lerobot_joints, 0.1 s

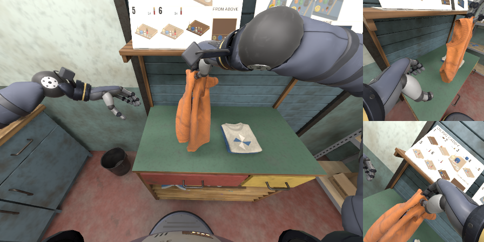R joints 108 40 -74 127 59 -82 71, 490 -49 1253, 41 14 -90, 86 29 43, 0, tips 15 47 121, 18 61 125, 4 58 125, -12 54 122, -27 55 109. L joints 86 74 -80 110 122 -49 13, 487 198 1118, -23 -60 -77, -90 43 -7, 68, tips 15 -5 124, 21 -88 125, 4 -88 125, -12 -89 121, -27 -90 109. Torso joints 721. Base. Head 0 47. Camera 130 0 1433, 68 0 -73, 0 -100 0
{"right_j1.pos": 107.8, "right_j2.pos": 39.7, "right_j3.pos": -74.0, "right_j4.pos": 127.2, "right_j5.pos": 58.8, "right_j6.pos": -82.0, "right_j7.pos": 71.3, "right_grip.pos": 0, "right_thumb_x.pos": 14.7, "right_thumb_y.pos": 46.8, "right_thumb_z.pos": 121.0, "right_index_x.pos": 17.6, "right_index_y.pos": 60.8, "right_index_z.pos": 125.3, "right_middle_x.pos": 4.2, "right_middle_y.pos": 58.0, "right_middle_z.pos": 125.0, "right_ring_x.pos": -12.3, "right_ring_y.pos": 53.7, "right_ring_z.pos": 122.0, "right_little_x.pos": -27.2, "right_little_y.pos": 55.1, "right_little_z.pos": 109.3, "left_j1.pos": 85.9, "left_j2.pos": 73.6, "left_j3.pos": -79.8, "left_j4.pos": 109.9, "left_j5.pos": 121.5, "left_j6.pos": -48.6, "left_j7.pos": 12.5, "left_grip.pos": 71, "left_thumb_x.pos": 15.2, "left_thumb_y.pos": -5.4, "left_thumb_z.pos": 124.1, "left_index_x.pos": 20.9, "left_index_y.pos": -88.4, "left_index_z.pos": 125.0, "left_middle_x.pos": 4.2, "left_middle_y.pos": -88.1, "left_middle_z.pos": 125.3, "left_ring_x.pos": -12.2, "left_ring_y.pos": -88.6, "left_ring_z.pos": 121.5, "left_little_x.pos": -27.5, "left_little_y.pos": -90.3, "left_little_z.pos": 108.7, "t1.pos": 721.4, "forward.pos": 0.0, "left.pos": 0.0, "turn_left.pos": 0.0, "pan.pos": -0.1, "tilt.pos": 47.0}

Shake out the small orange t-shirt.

{"right_j1.pos": 107.8, "right_j2.pos": 39.7, "right_j3.pos": -74.0, "right_j4.pos": 127.2, "right_j5.pos": 58.8, "right_j6.pos": -82.0, "right_j7.pos": 71.3, "right_grip.pos": 0, "right_thumb_x.pos": 19.7, "right_thumb_y.pos": 74.7, "right_thumb_z.pos": 104.3, "right_index_x.pos": 19.6, "right_index_y.pos": 38.4, "right_index_z.pos": 116.1, "right_middle_x.pos": 4.9, "right_middle_y.pos": 47.0, "right_middle_z.pos": 120.0, "right_ring_x.pos": -12.3, "right_ring_y.pos": 54.4, "right_ring_z.pos": 122.0, "right_little_x.pos": -27.0, "right_little_y.pos": 55.1, "right_little_z.pos": 109.4, "left_j1.pos": 82.5, "left_j2.pos": 71.7, "left_j3.pos": -79.8, "left_j4.pos": 111.1, "left_j5.pos": 124.5, "left_j6.pos": -41.5, "left_j7.pos": 17.0, "left_grip.pos": 71, "left_thumb_x.pos": 15.3, "left_thumb_y.pos": -5.2, "left_thumb_z.pos": 124.1, "left_index_x.pos": 20.9, "left_index_y.pos": -88.5, "left_index_z.pos": 125.0, "left_middle_x.pos": 4.1, "left_middle_y.pos": -88.7, "left_middle_z.pos": 125.2, "left_ring_x.pos": -12.3, "left_ring_y.pos": -88.3, "left_ring_z.pos": 121.5, "left_little_x.pos": -27.5, "left_little_y.pos": -90.3, "left_little_z.pos": 108.7, "t1.pos": 721.4, "forward.pos": 0.0, "left.pos": 0.0, "turn_left.pos": 0.0, "pan.pos": -0.2, "tilt.pos": 47.0}
